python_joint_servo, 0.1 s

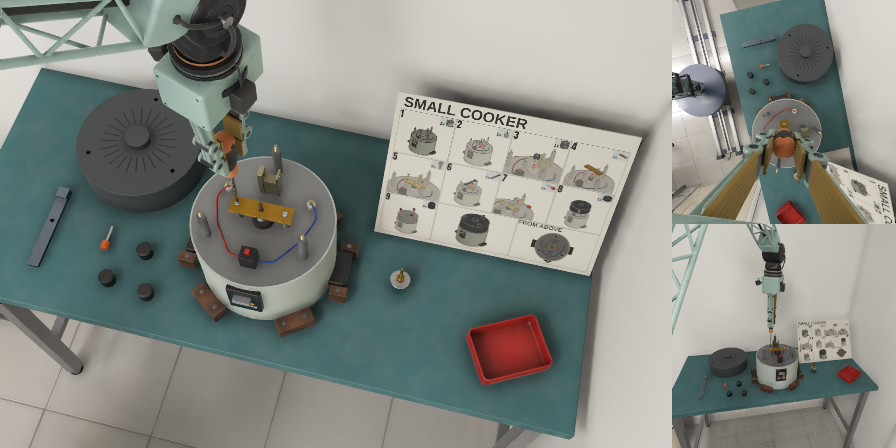R joints 29 32 93 1 55 -99, 726 -376 1125, 0 2 -100, 94 -35 0, 32. Torso joints 146. Base. Camera 168 -679 2141, 43 10 -90, 24 -97 0
arm.servo_j([0.504, 0.562, 1.630, 0.025, 0.956, -1.732])
arm.gripper.move(0.032)
torso.move(0.146)
base.move(0.000, 0.000, 0.000)

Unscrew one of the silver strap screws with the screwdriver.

arm.servo_j([0.504, 0.557, 1.640, 0.026, 0.944, -1.391])
arm.gripper.move(0.000)
